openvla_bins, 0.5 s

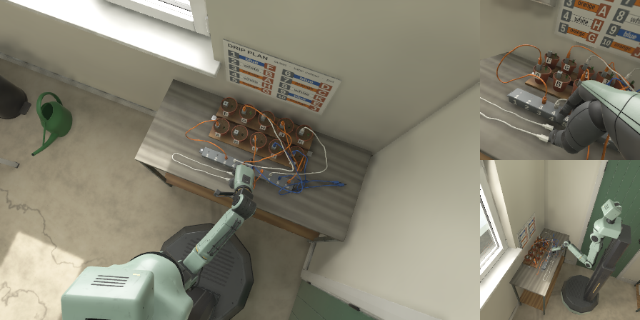R -29 72 1461, -31 11 94, 36 -90 23, 9, tips 20 36 149, 21 76 150, 8 53 90, -13 48 80. Base. Camera 1519, 0 -24 -97

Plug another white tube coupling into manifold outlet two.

132 130 133 129 127 129 20 128 128 128 128 128 128 128 128 128 128 128 128 128 128 128
